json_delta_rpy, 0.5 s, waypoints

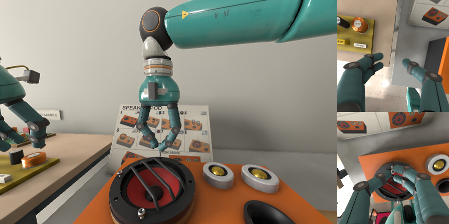R 445 53 183, 1 0 -100, -11 -99 0, 3, tips 0 -11 145, 12 10 146, -12 8 146. L 389 326 199, 29 6 -95, 8 -100 -4, 40, tips 0 29 146, 12 -28 147, -12 -28 147. Base. Camera 200 9 292, 98 9 -15, 10 -100 0

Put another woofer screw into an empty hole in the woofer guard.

{"right": {"position": {"x": -1.6, "y": -1.7, "z": -3.6}, "rotation": {"roll": -0.4, "pitch": -1.5, "yaw": 0.0}, "grip": 0.02, "thumb": {"thumb_x": 0.0, "thumb_y": 0.7, "thumb_z": -0.9}, "index": {"index_x": 0.0, "index_y": -1.4, "index_z": -0.6}, "middle": {"middle_x": 0.0, "middle_y": 0.1, "middle_z": -0.3}}, "left": {"position": {"x": -0.1, "y": 0.0, "z": 0.0}, "thumb": {"thumb_x": 0.0, "thumb_y": -0.6, "thumb_z": 0.3}, "index": {"index_x": 0.0, "index_y": -0.1, "index_z": -0.1}, "middle": {"middle_x": 0.0, "middle_y": -0.1, "middle_z": -0.1}}, "base": {"forward": 0.1, "left": -0.1, "turn_left": 0.0}}
